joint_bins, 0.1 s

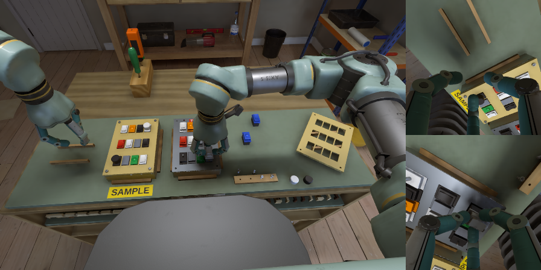R joints 86 22 -92 115 -133 108 60, 419 -43 98, 6 0 -100, -100 1 -6, 18, tips 0 -15 145, 16 9 146, -16 9 146. L joints 98 61 -98 112 -121 106 17, 446 325 148, 0 0 -100, 100 -1 0, 37, tips 0 27 146, 23 -14 147, -23 -14 147. Torso joints 325. Base. Head -4 52. Camera 101 -3 577, 61 -4 -79, -7 -100 0

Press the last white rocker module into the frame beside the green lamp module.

127 128 128 127 128 128 128 6 128 128 128 128 128 128 128 128 128 128 128 128 128 128 128 128 67 128 128 128 128 128 128 128 128 128 128 128 128 128 128 128
